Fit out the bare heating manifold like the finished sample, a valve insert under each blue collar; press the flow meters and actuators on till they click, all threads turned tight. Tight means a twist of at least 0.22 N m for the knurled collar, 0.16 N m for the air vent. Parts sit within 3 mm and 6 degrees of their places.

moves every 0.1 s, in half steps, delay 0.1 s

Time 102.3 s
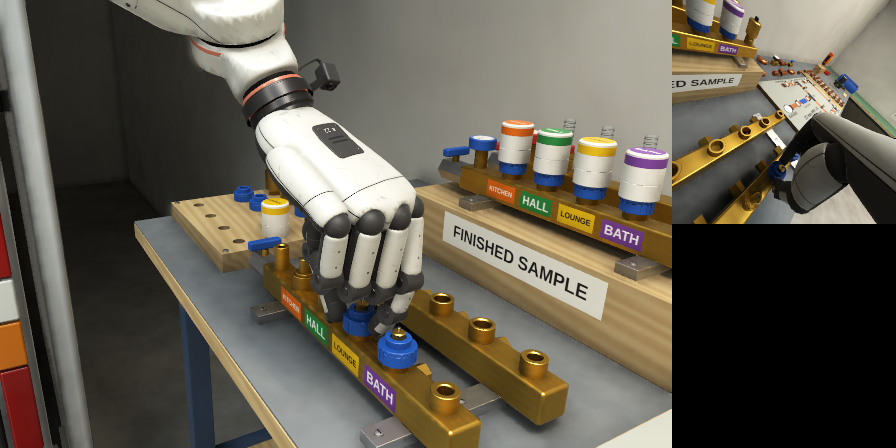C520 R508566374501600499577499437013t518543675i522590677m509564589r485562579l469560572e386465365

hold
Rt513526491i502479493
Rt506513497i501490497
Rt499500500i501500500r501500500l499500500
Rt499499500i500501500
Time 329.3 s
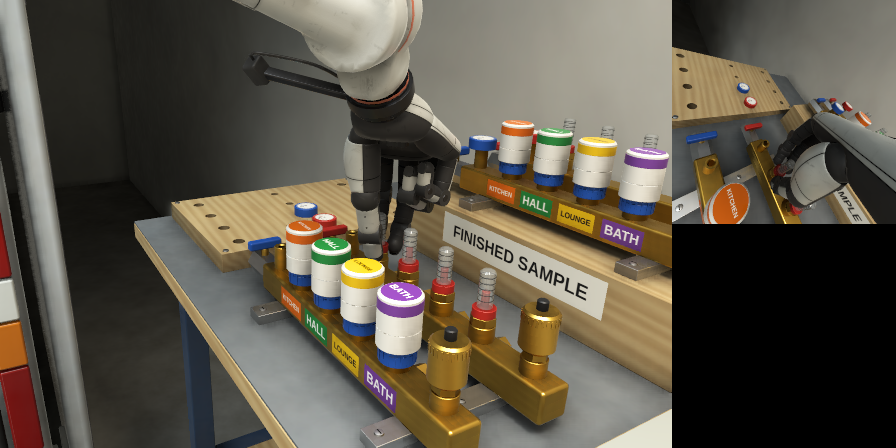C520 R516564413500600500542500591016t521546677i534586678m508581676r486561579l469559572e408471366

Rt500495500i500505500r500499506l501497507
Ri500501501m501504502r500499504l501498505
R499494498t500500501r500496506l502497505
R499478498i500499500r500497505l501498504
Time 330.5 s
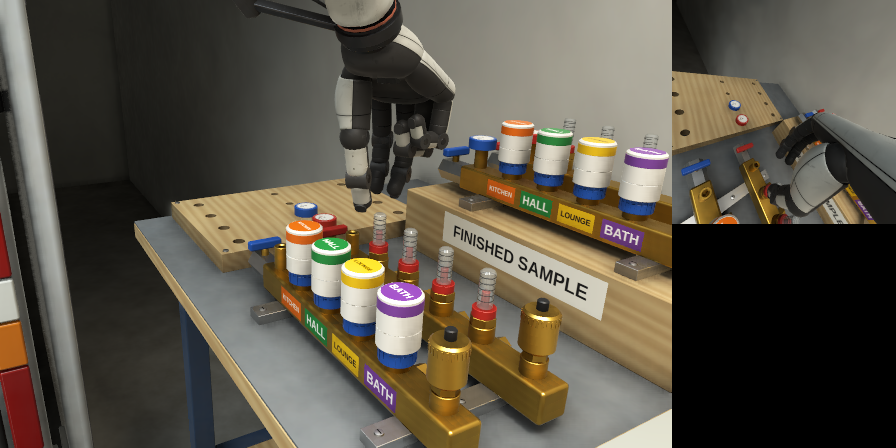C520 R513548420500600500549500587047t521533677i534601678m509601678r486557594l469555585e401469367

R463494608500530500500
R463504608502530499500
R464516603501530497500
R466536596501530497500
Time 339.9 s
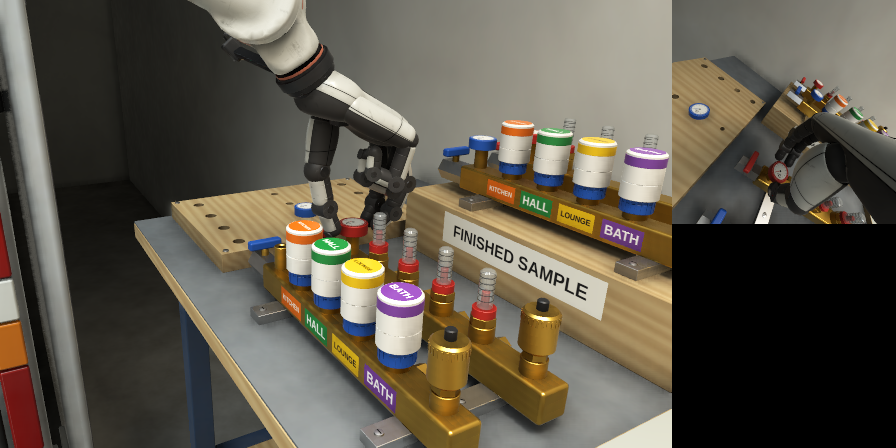C520 R508561426501600500587499550043t521533677i534598678m509598678r486558582l469558574e390466368

Rt500499500l501498505
Rr500500504l500499503
R498486501t500501500r500500503l501498504
R496476505t500499500i500501500m500501500r500500503
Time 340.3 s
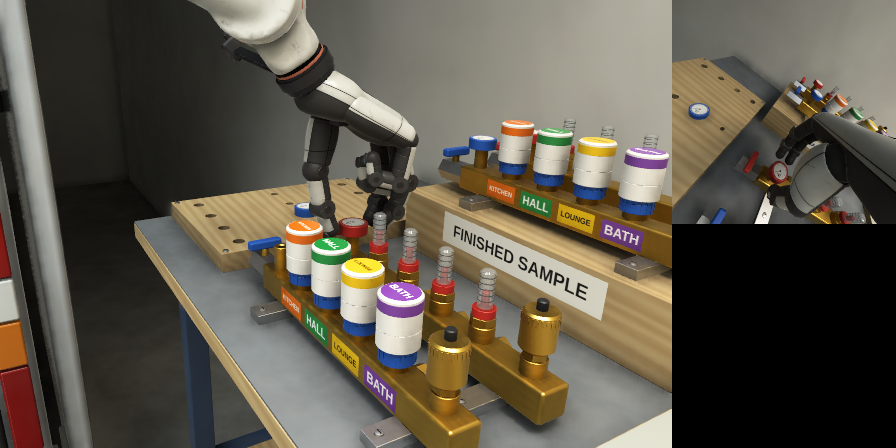C520 R508561426500600500587499550047t521532677i534600678m509600678r486557588l469556579e390466368

R490474524t500499500r499500503l501499503
R483482543r499500503l500500502
R476488567r500500503
R472492582r500500502l500501502
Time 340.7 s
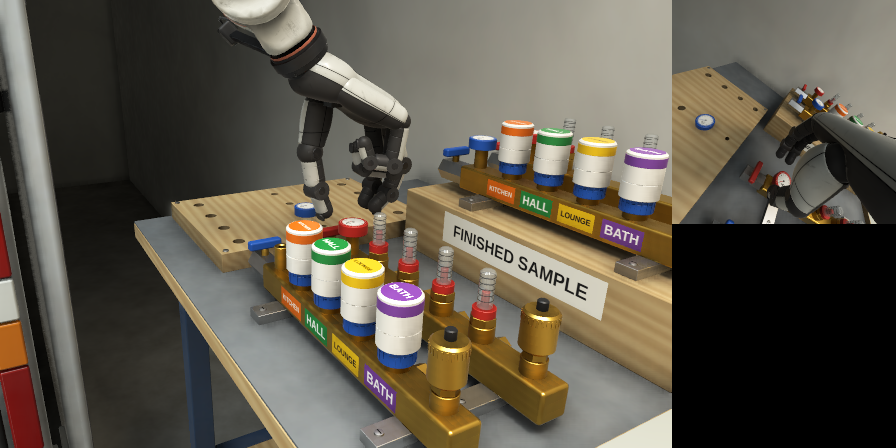C520 R505556435501600500587499550048t521532677i534601678m509601678r486557593l470555584e389466370

R469494592
R469498592
R467500593
R467504590
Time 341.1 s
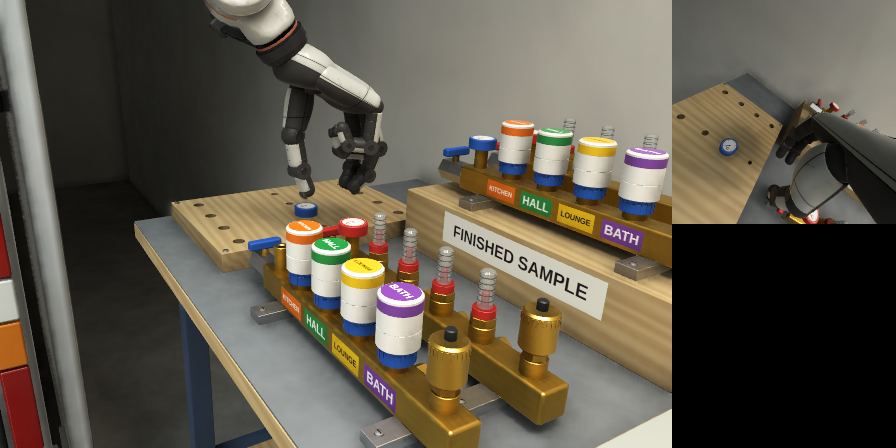C520 R498556455501600500587500550048t521532677i534601678m509601678r486557594l470556585e391467375

R469512589
R471522585
R476532567
R482538549
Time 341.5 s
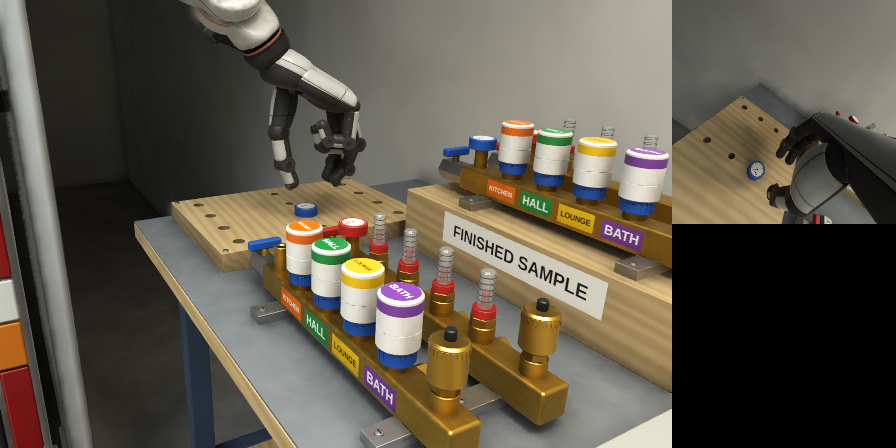C520 R493559472500600500587500550048t521532677i534601678m509601678r486557594l470556585e394469381

R490536524502500499500
R494528509
R497514499
R499504498
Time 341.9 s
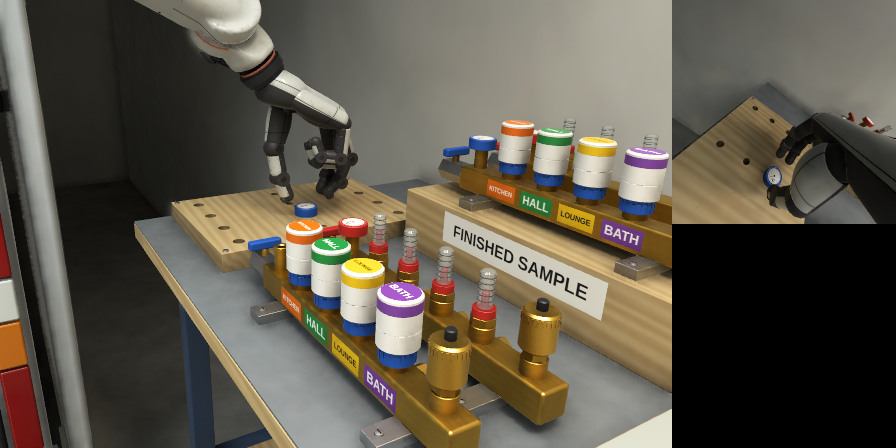C520 R491567477501600500587500550048t521532677i534601678m509601678r486557594l470556585e396470385

R501498497
hold
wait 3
R501496497
hold
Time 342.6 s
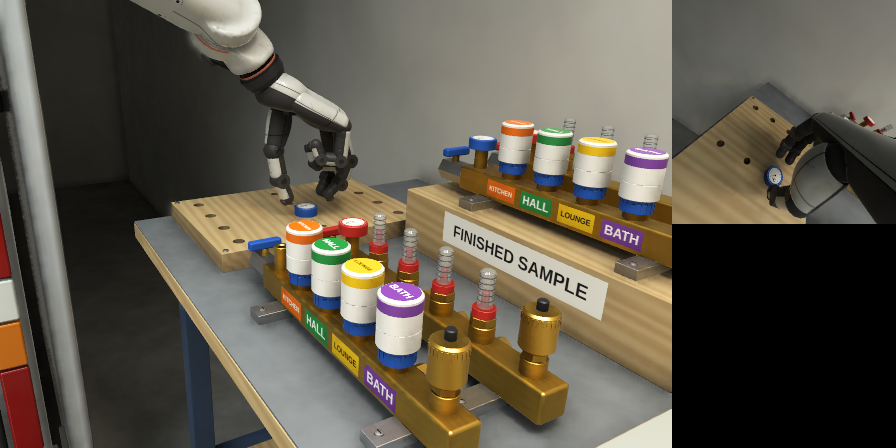C520 R491567477501600500587499550048t521532677i534601678m509601678r486557594l470556585e396470385

hold
hold
R497510495
R494522495
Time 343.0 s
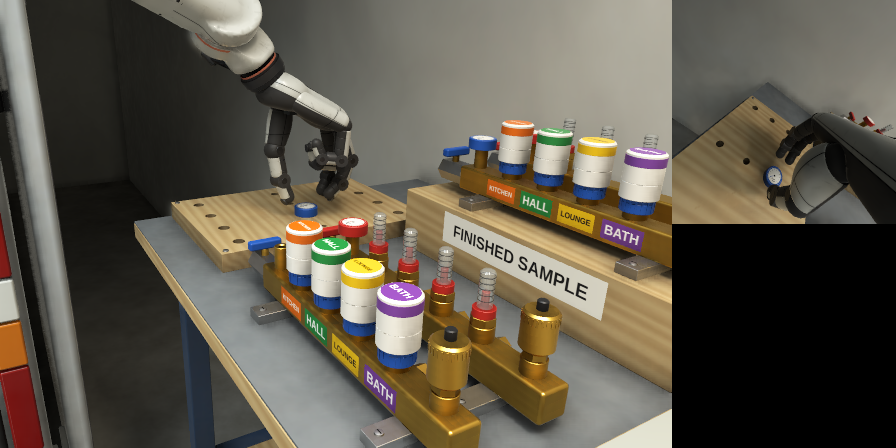C520 R491567477501600500587499550048t521532677i534601678m509601678r486557594l470556585e396470385

R495526496
R499518498
R499508498
hold
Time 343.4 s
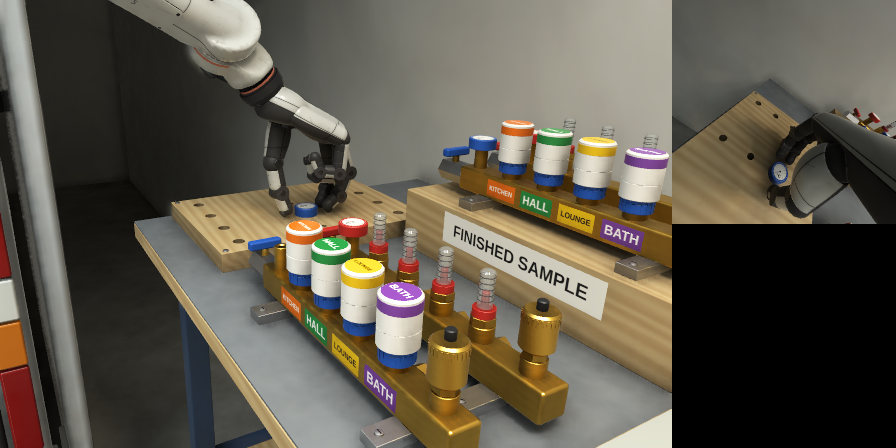C520 R491572477501600500587499550048t521532677i534601678m509601678r486557594l470556585e397471386

hold
Rt500503500i500497500m500497500
Rt500506500i500495500m500495500
Rm500495500
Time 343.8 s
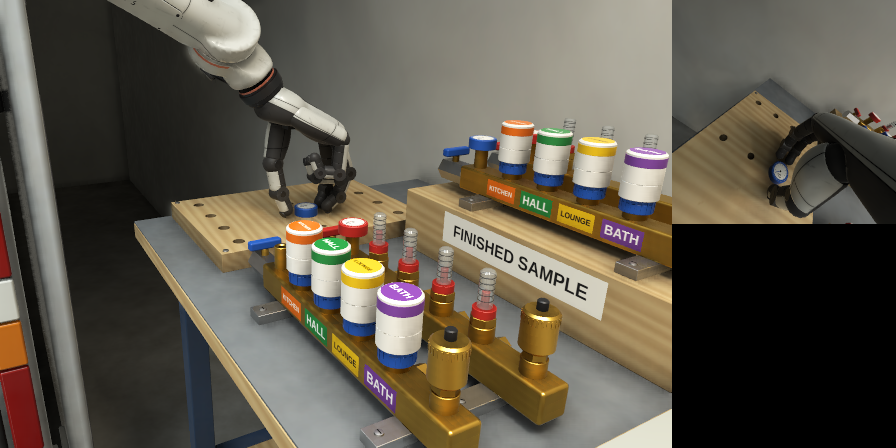C520 R491572477501600500587499550042t521534677i534598678m509598678r486557594l470556585e397471386

Rt500505500i500495500m500495500
Rt500504500i500495500m500495500
Rt500504500i500495500m500495500
Rt499500500i499495500m500499500
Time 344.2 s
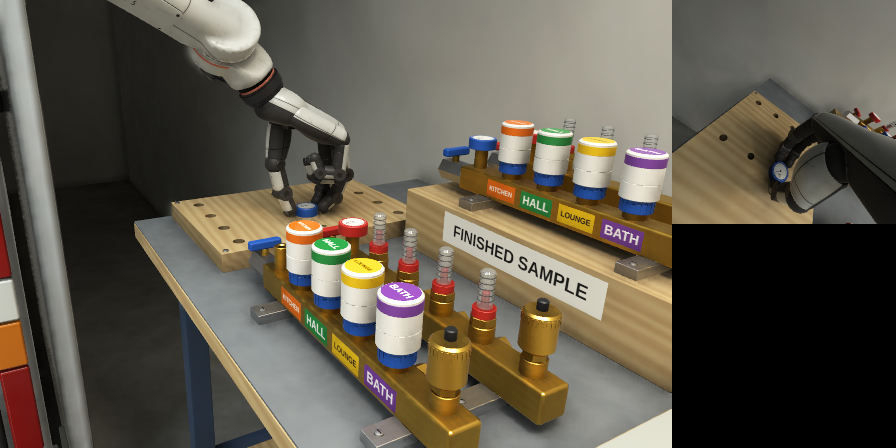C520 R491572477501600500587499550032t522539677i534593678m509593678r486557594l470556585e397471386

Rt500505498i499498499m500498499r500500499l501500499
Rt501512497i499497499m500496498r500500496l501500496
Rt502515497i499496499m500495498
Rt501513497i499495498r500500496l501501496
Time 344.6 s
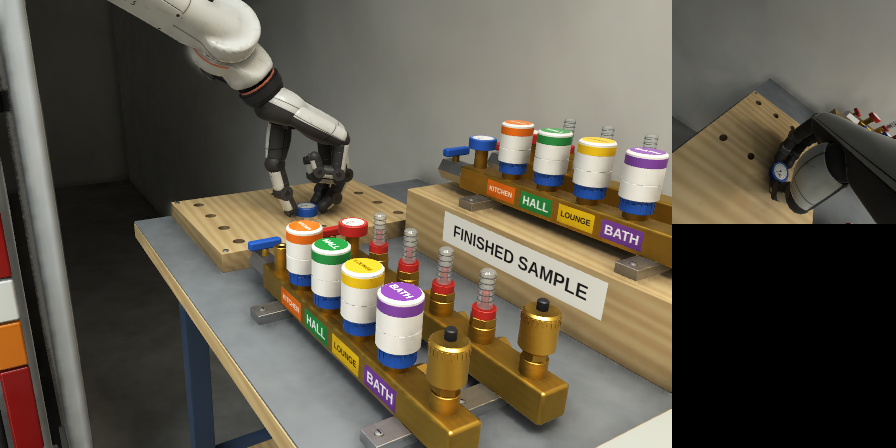C520 R491572477501600500587499550030t521541676i534592678m509592678r486557591l470556582e397471386

Ri499493498m500493498r500500496l501501496
Rt501512497r500500496
Rt501513497r500501496l500501497
Rr500501496l500501497
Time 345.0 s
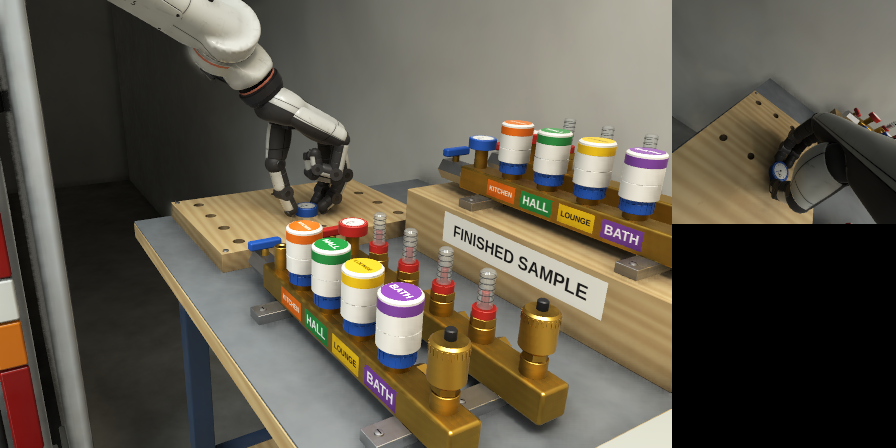C520 R491572477501600500587499550030t522541676i534592678m509592678r486557586l470557578e397471386

R499496498i499493498r500501496l500501497
R499486498t501514496m499493497r500501496l500501497
R499472498l500501497
R499464498r499502498l500501498
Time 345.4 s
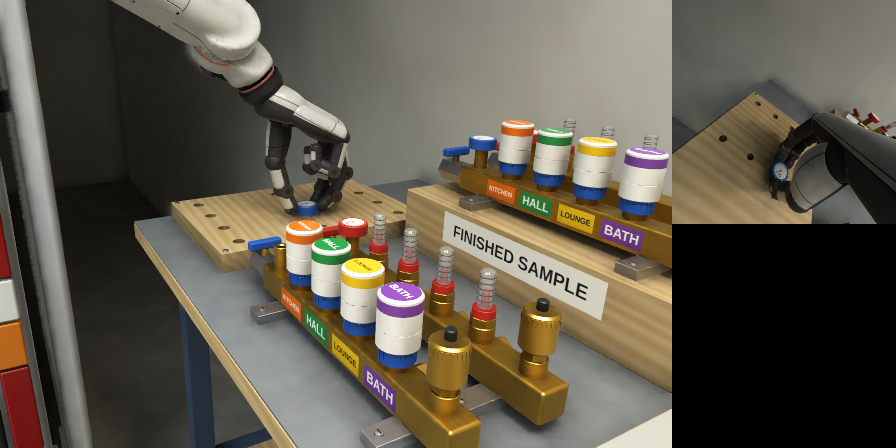C520 R491570477501600500587499550030t521541676i534592678m509592678r486558581l469558574e397471386

R499464496
R499458491
R499446484t501514497r500502499
R497440463
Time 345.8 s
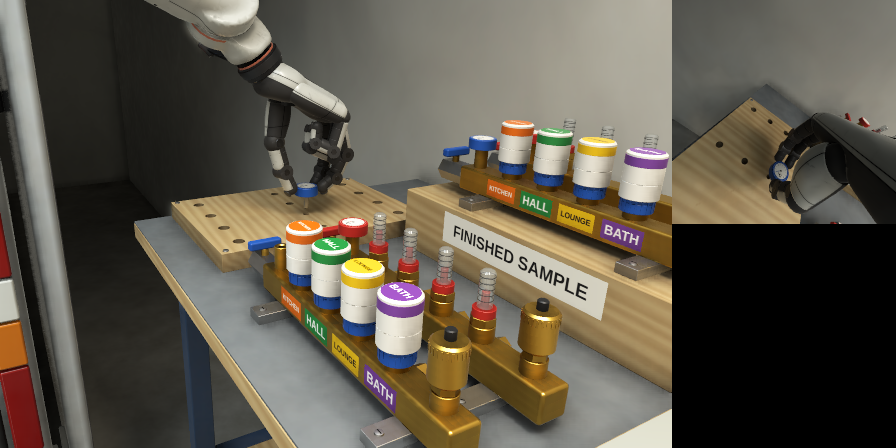C520 R490562476501600500587499550029t522541676i534592678m508592677r486560580l469559572e395470384

R494442439
R494456417
R492468404
R492484396
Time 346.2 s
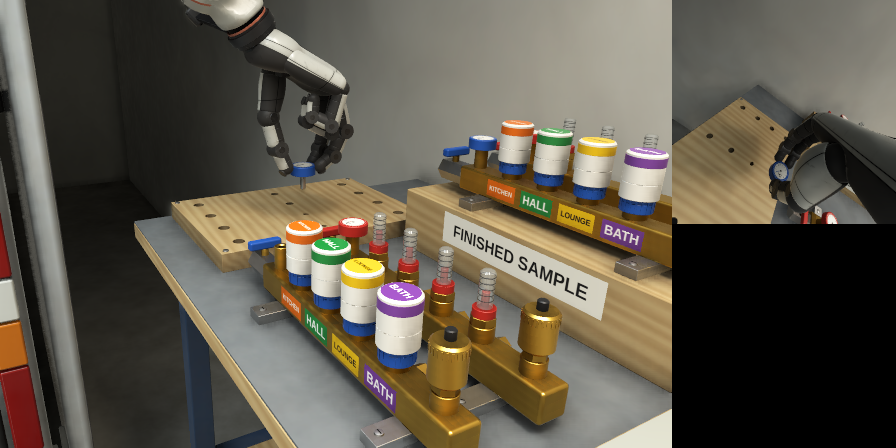C520 R490551462501600501587499550030t521541676i534592678m508592677r486561579l469559572e388466375

R491490395
R492496396
R492498396
R492502396
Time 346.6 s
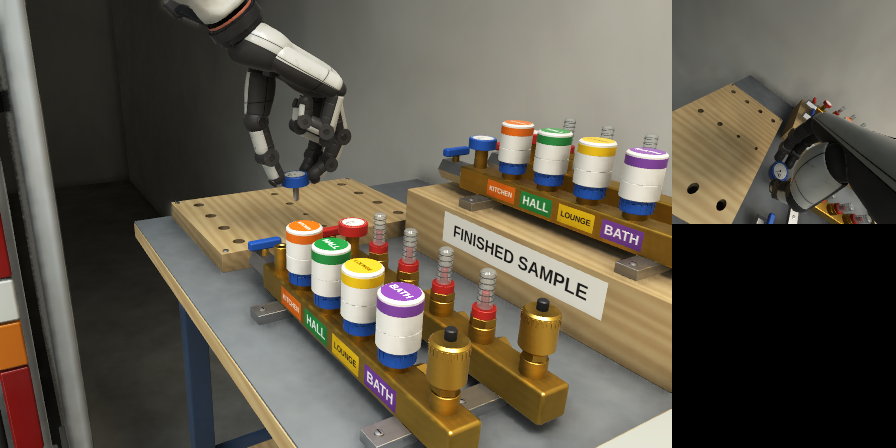C520 R488549440501600501587498550029t522541676i534592678m508591677r486561579l469559572e377464365

R491504399
R493506412
R495510429
R495512447
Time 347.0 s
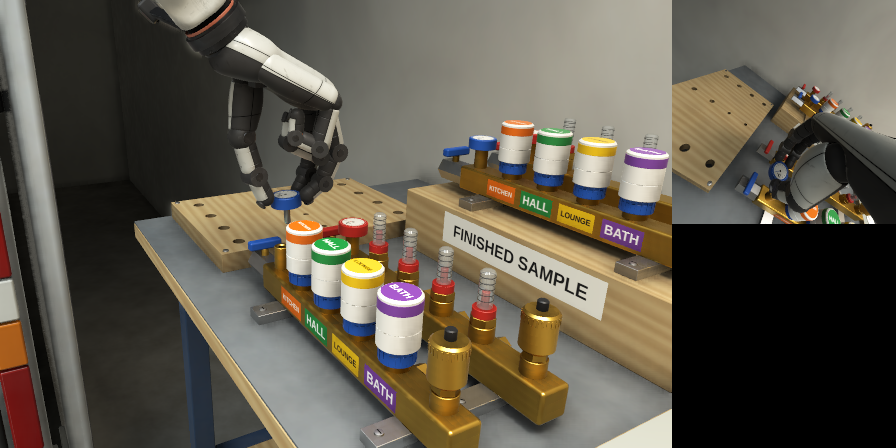C520 R487550420501600501587498550029t522541676i534592678m508591677r486561579l469559572e368464359

R498514465
R500508483498500501500
hold
hold
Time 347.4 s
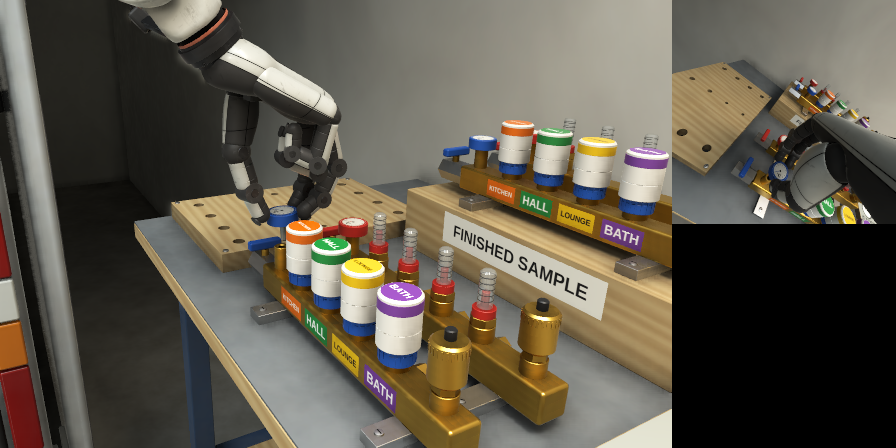C520 R486553413501600501587499550029t522541676i534592678m508591677r486561579l469559572e365464359

hold
hold
hold
R498500501
hold
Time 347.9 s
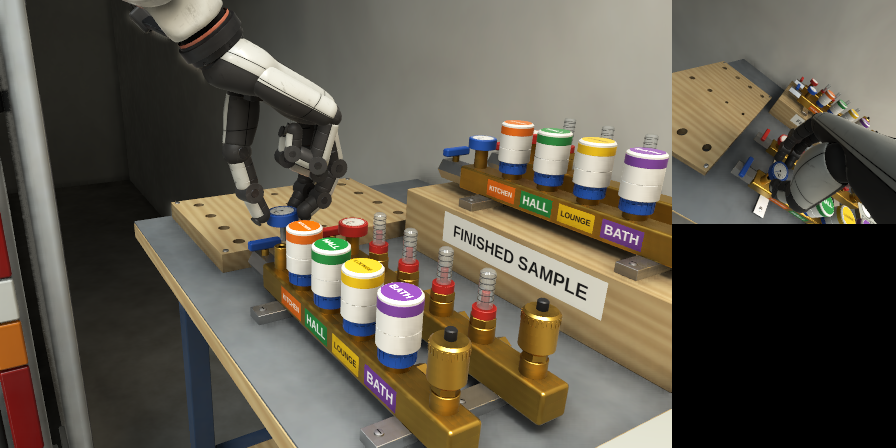C520 R486553414501600500587499550029t522541676i534592678m508591677r486561579l469559572e365464359

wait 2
R501502497
R502508499
R500510500
R500510500
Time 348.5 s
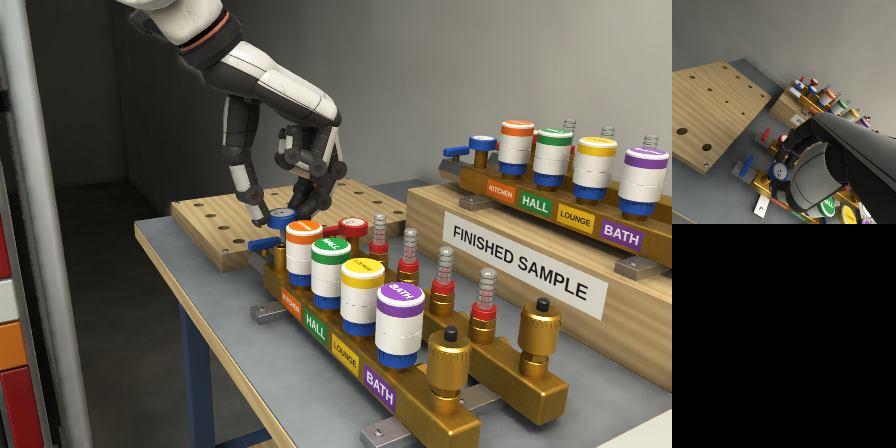C520 R486554414501600500587499550029t522541676i534592678m508591677r486561579l469559572e366464359

R499510498t500514496i499492498m501494498
R500512500
R500498500
hold
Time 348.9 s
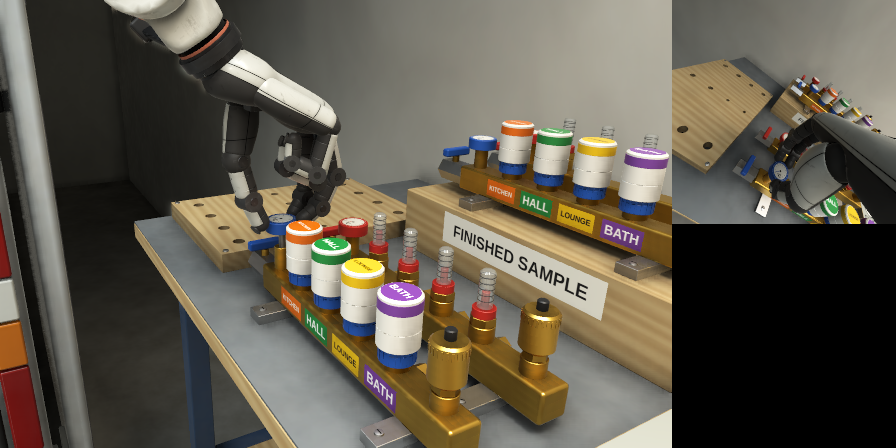C520 R486556413501600500587499550029t521541676i534591678m509591677r486561579l469559572e366464359

hold
hold
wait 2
R500498500
R500494500
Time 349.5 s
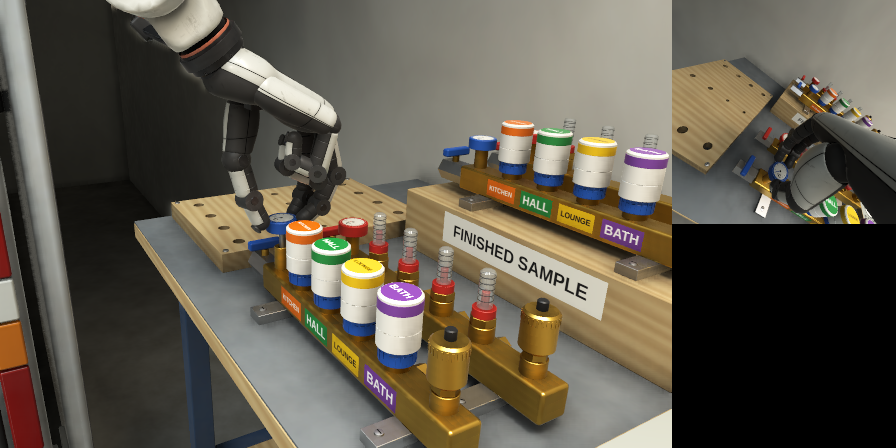C520 R486555414501600500587499550029t521541676i534591678m509591677r486561579l469559572e366464359

R500492500
R499492498
R499492498
R499492498
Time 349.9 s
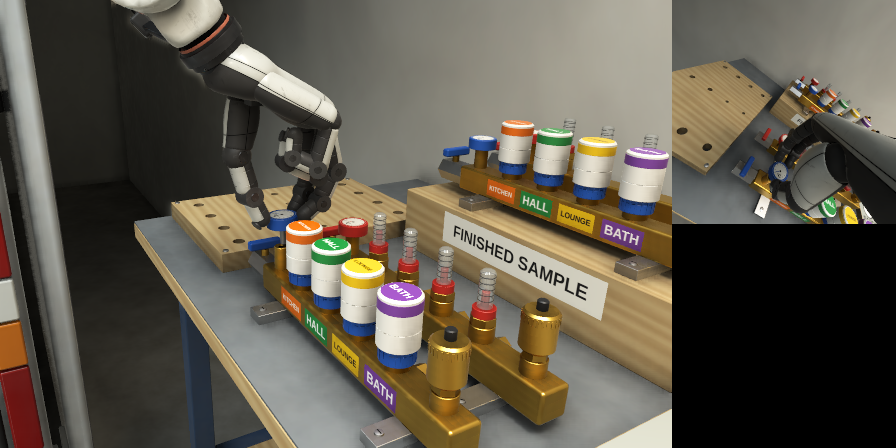C520 R486554414501600500587499550029t521541676i534591678m509591677r486561579l469559572e365464359

hold
hold
hold
R501500502t502514496
R504500502
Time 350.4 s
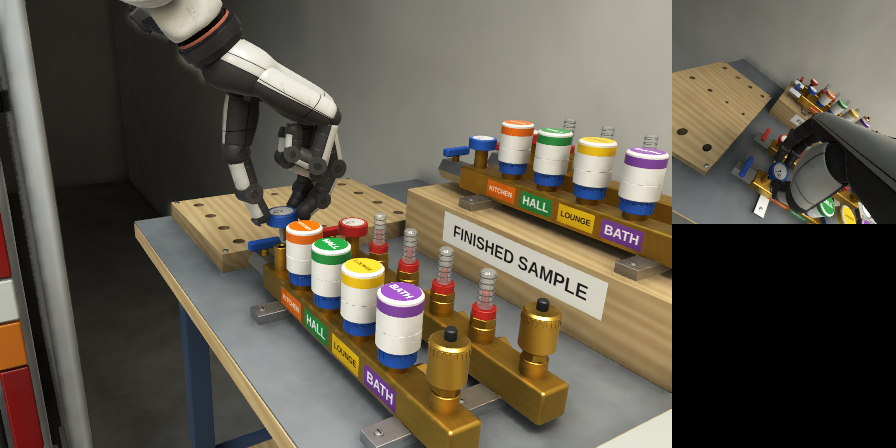C520 R486553414501600500587499550029t521541676i534591678m509591677r486561579l469559572e365464359

hold
hold
hold
hold
R500504500
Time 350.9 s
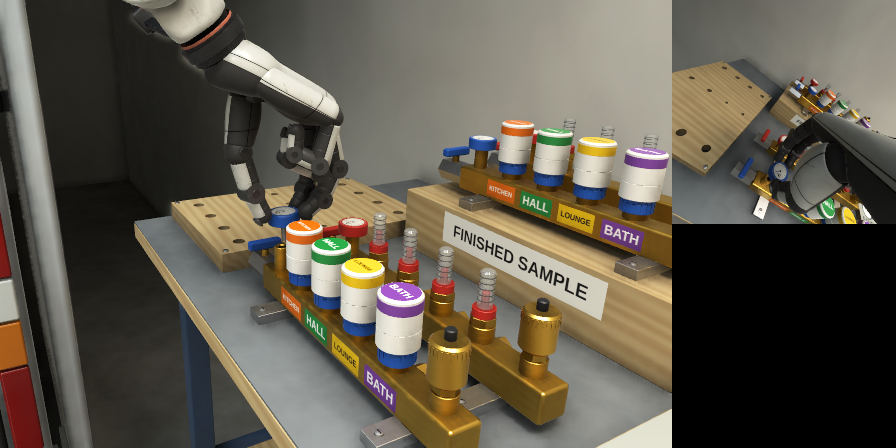C520 R487553414501600500587499550029t521541676i534591678m509591677r486561579l469559572e366464359

R500508500
R499510498
R499510498
R499512498
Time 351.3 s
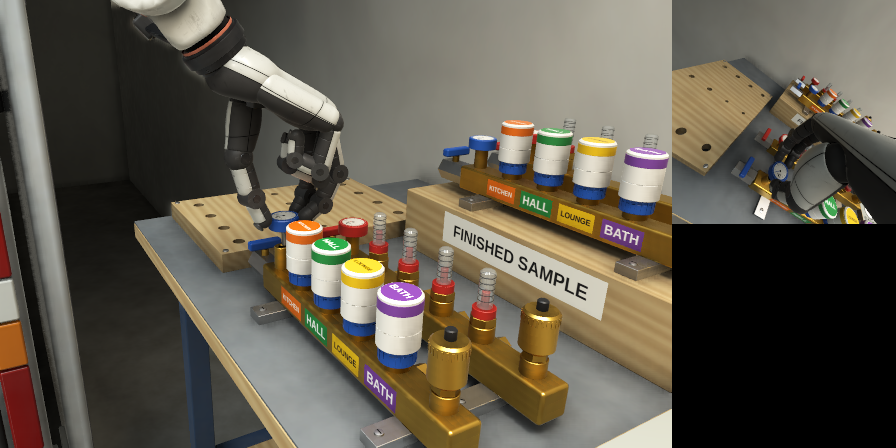C520 R487555414501600500587499550029t521541676i534591678m509591677r486561579l469559572e366464359

R499516498
R500498500
hold
R500500500
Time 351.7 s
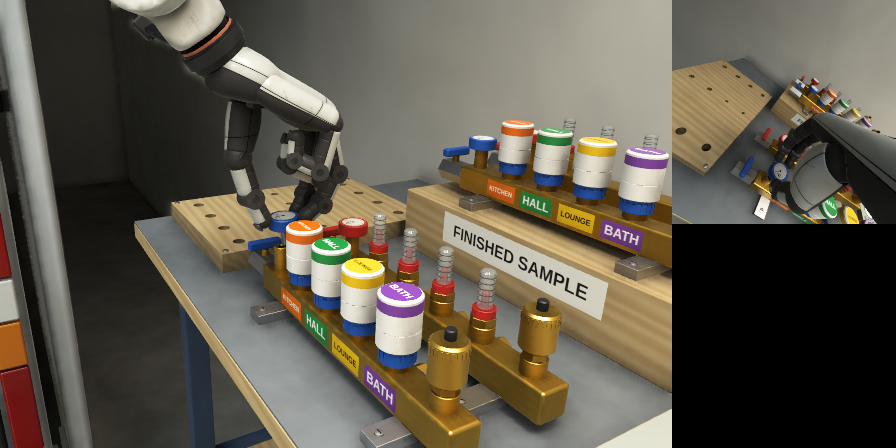C520 R487554414501600500587499550029t521541676i534591678m509591677r486561579l469559572e366464359

hold
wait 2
R499496498
R496494498
R496492498t502515497m500495499
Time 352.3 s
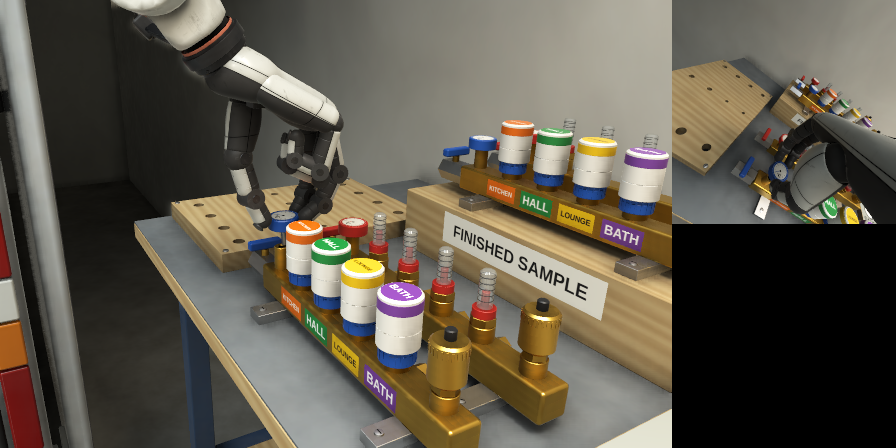C520 R487554414501600500587499550029t521541676i534591678m509591677r486561579l469559572e366464359

R497492499
R499492498
R499494498
hold
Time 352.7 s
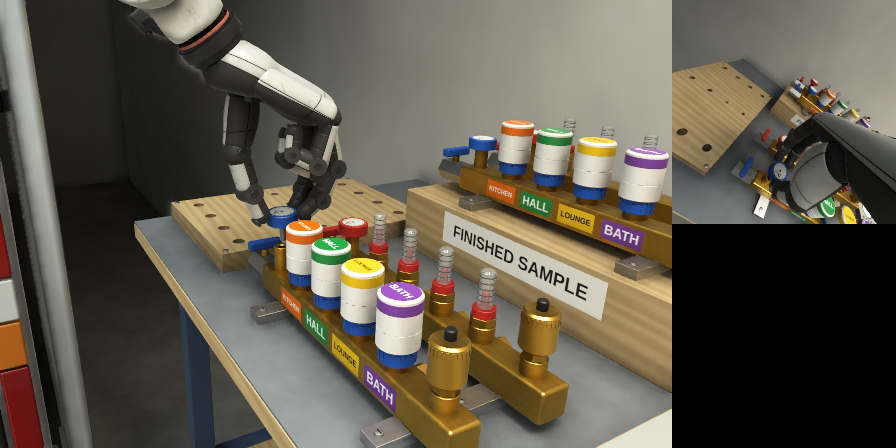C520 R486553414501600500587499550029t522541676i535592678m509591678r486561579l469559572e365464359

hold
R497498499
hold
R497500499
hold
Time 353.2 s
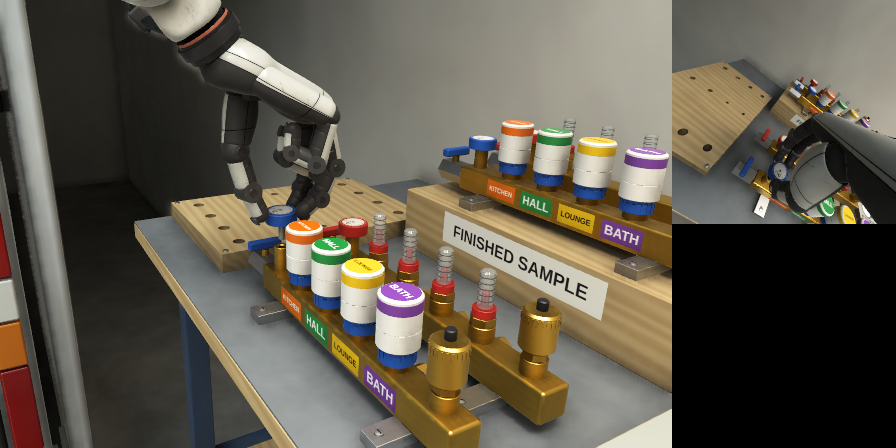C520 R486553414501600500587499550029t522541676i535592678m509591678r486561579l469559572e365464359

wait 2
R500500500
R500504500
R500508500
R499512498
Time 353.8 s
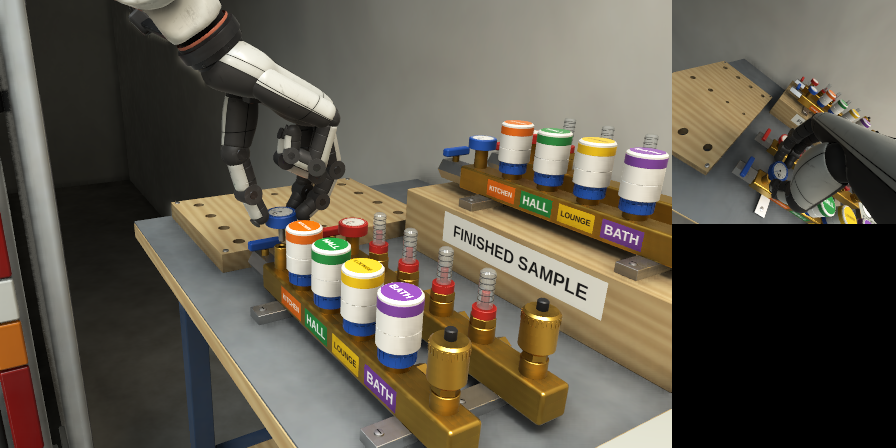C520 R486554414501600500587499550029t522541676i535592678m509591678r486561579l469559572e365464359

R499510498
R499510498
R500512500
R498514501
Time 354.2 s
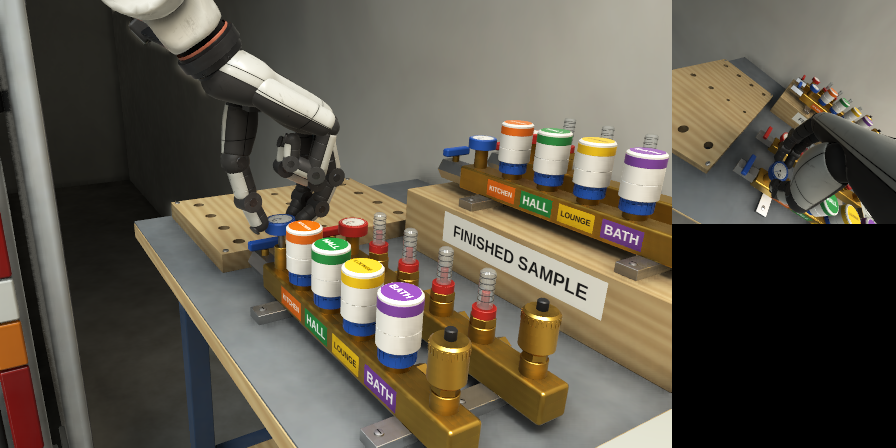C520 R486557413501600500587499550029t522541676i535592678m509591678r486561579l469559572e366464359

R498510501
R500510500
R500510500
R500510500
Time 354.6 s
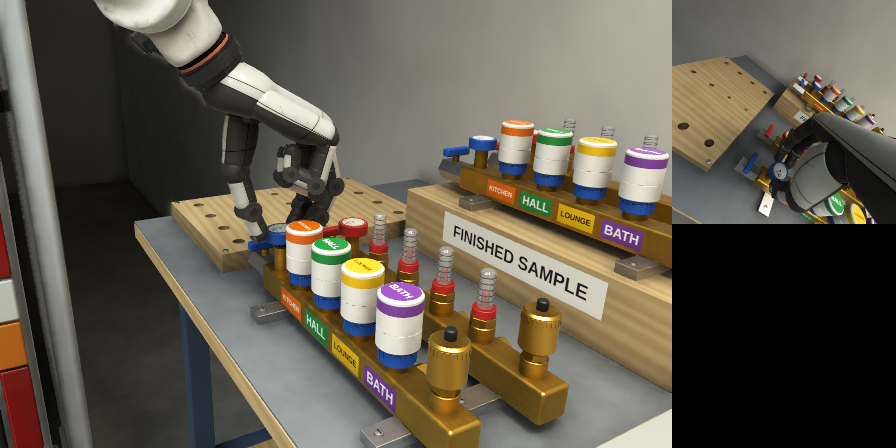C520 R486559413501600500587499550029t522541676i535592678m509591678r486561579l469559572e367464359

R498510501
R498510501
R500508500
hold
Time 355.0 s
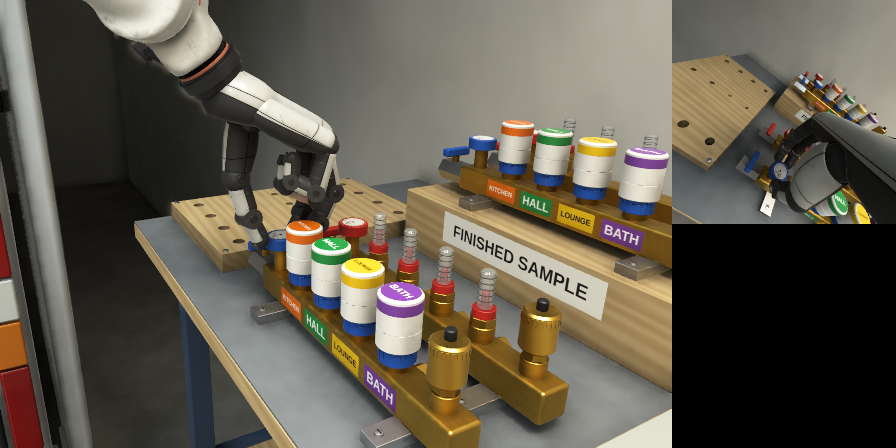C520 R486561414501600500587499550029t521541676i534592678m509591678r486561579l469559572e367464359

hold
Rt503514497i498492498
R498502501t502511498i498494499m500496499
Rt501504499i499498499m500499499
Rt500499500i501500500m500501500
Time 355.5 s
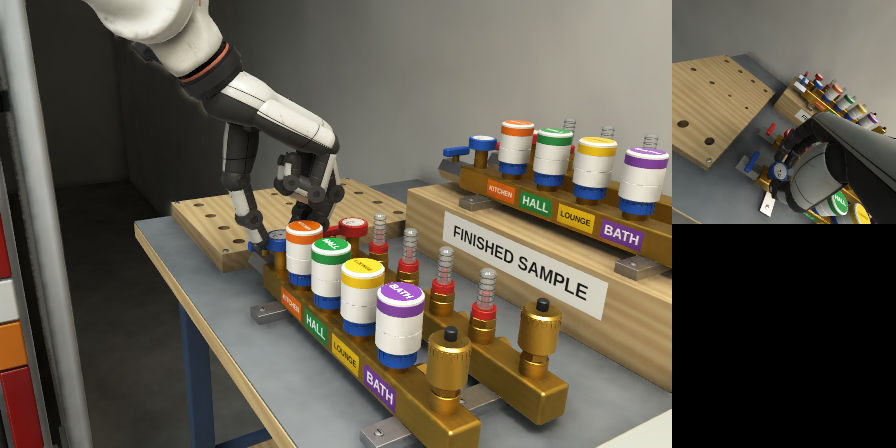C520 R486560414501600500587499550030t521541676i534592678m509591678r486561579l469559572e367464360

Rt500499500i501501500m500501500
Rt500499500i500502500m500502500
Rt500498500i500503500m500502500
Rt500494500i500506500m500506500r500499502l500499502
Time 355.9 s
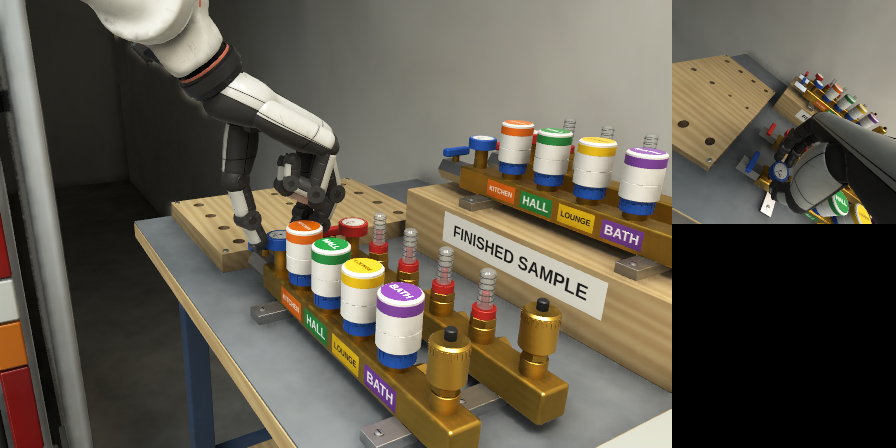C520 R486561414501600500587499550033t521539677i535593678m509594678r486561579l469559572e367464360

Ri499505500m500507500
Rm500505500r500497508l501497507
Rm500501500r500498506l501498505
R500496500t500498500i500502500m500501500l501497505
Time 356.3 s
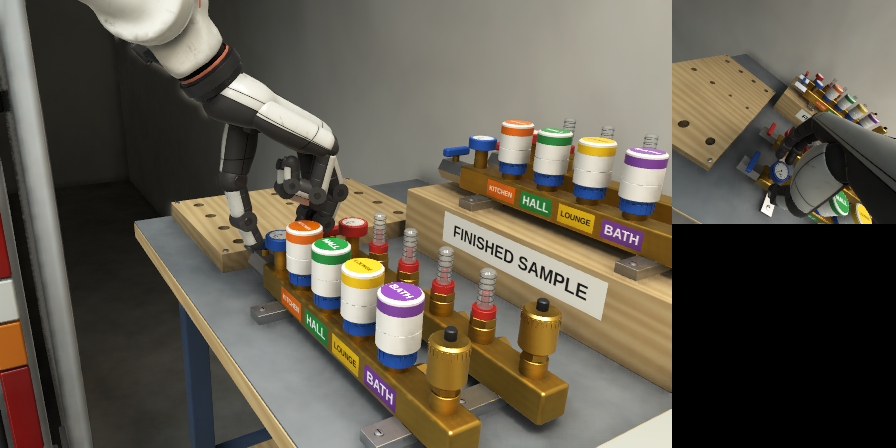C520 R486561414501600500587499550045t521533677i534599678m509601678r486559583l469557576e367464360

R500482500t500493500i500508500m500507500r500500503l501498504
R498462501
R493436505m500504500r500500503l501500502
R486418512r500500503l500501502
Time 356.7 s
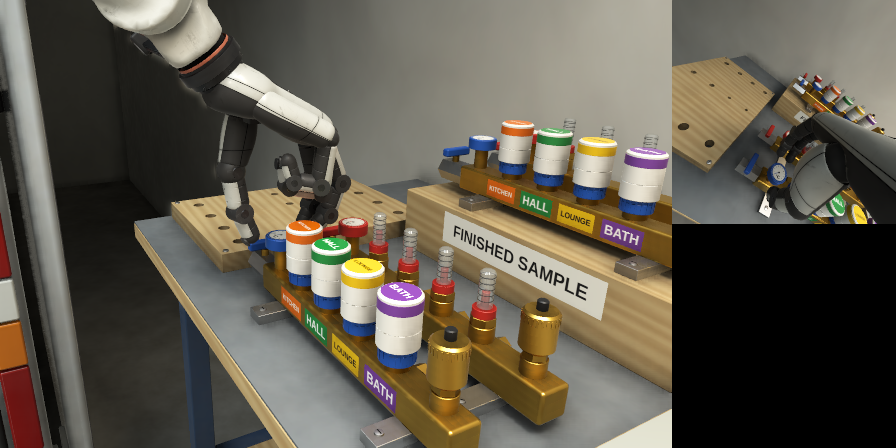C520 R486557414501600500587499550057t521528677i534606678m509606678r486558589l470554582e366464359

R475416527r500500503
R461424542r500500503l500501502
R448442558499500503500r500499502
R438458569
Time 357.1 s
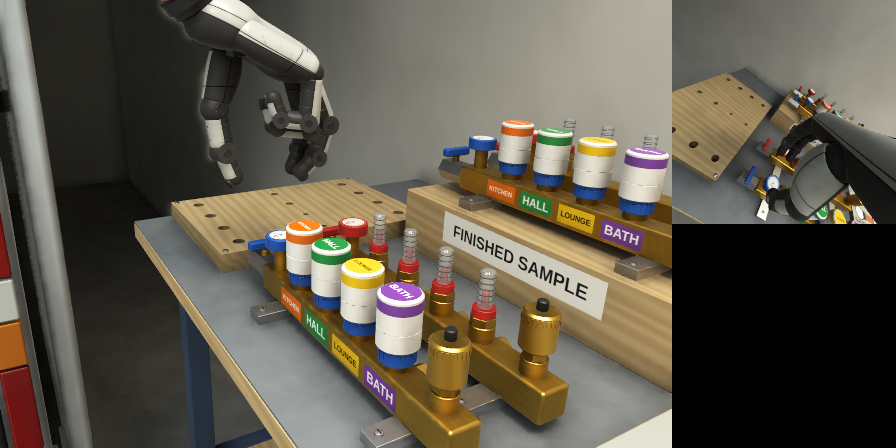C520 R479539421501600500587499549060t521526677i534607678m509607678r486558593l469555584e359465355

R430476578
R428488579
R426500580
R430504578
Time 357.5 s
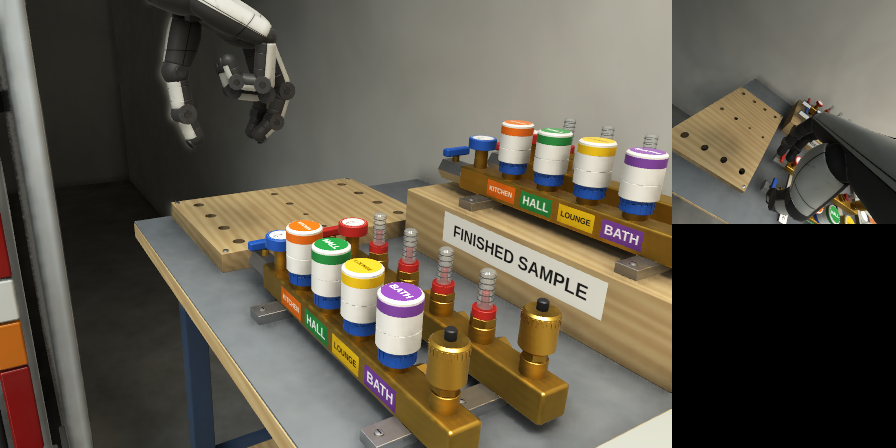C520 R466534435501600500587499549060t521526677i534607678m509607678r486557594l470555585e359466350

R435506569
R448508558
R462512540
R477514526
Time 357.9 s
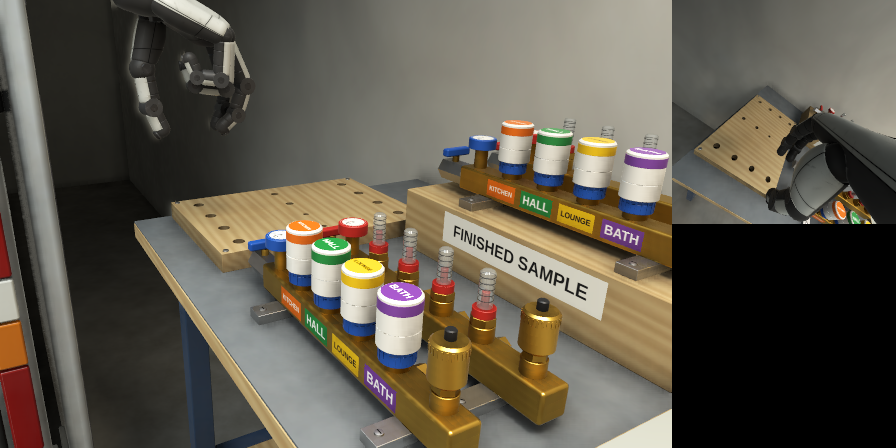C520 R452535450501600500587499549060t521526677i534607678m509607678r486557594l470555585e362466348

R488510511
hold
R500498500500500500500
R502498499
